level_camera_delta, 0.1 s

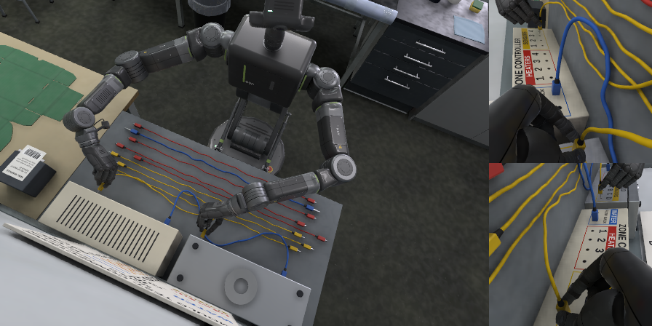R -385 893 306, -24 71 -66, 92 -4 -38, 1, tips 15 35 125, 16 57 126, 7 45 62, -10 42 56, -22 42 51. L -28 893 157, -29 70 -65, 92 3 -38, 1, tips 15 -34 125, 16 -57 126, 7 -44 66, -10 -42 59, -21 -41 53. Base. Camera 951, 11 90 41, 99 -12 0

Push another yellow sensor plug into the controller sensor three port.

R500500500500500500499t501513496i502488496m500500500r500500501l500500500 L501500499500500500499t501493498i501506498m500500500r500500500l500500500 B500500500
